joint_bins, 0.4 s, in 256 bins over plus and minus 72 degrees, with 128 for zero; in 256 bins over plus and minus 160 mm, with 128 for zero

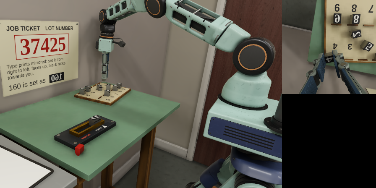R joints 3 64 -28 48 26 72 -51, 688 -158 62, 1 0 -100, -45 89 0, 20. Torso joints 367. Base. Camera 8 758 377, 42 -84 -33, -87 -48 10

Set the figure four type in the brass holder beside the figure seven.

120 118 125 142 128 126 142 19 128 128 128 128
